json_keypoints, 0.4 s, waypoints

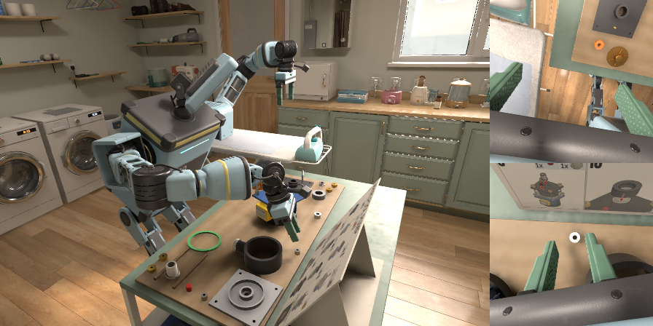R 656 -146 83, 35 10 -93, 27 -96 0, 33. L 388 380 361, 0 0 -100, 0 -100 0, 110. Base. Camera 931 -845 633, -49 78 -39, 86 52 -5
{"right": {"points": [613.1, -158.3, 195.0, 648.3, -120.3, 83.6, 662.9, -171.3, 83.4]}, "left": {"points": [387.8, 380.1, 481.1, 387.9, 315.2, 361.1, 387.9, 445.2, 361.2]}, "base": [0.0, 0.0, 0.000]}

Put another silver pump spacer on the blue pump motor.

{"right": {"points": [617.3, -158.8, 147.0, 652.4, -120.9, 35.6, 667.1, -171.8, 35.4]}, "left": {"points": [387.5, 380.1, 481.1, 387.5, 315.1, 361.1, 387.5, 445.1, 361.1]}, "base": [0.0, -0.2, 0.000]}
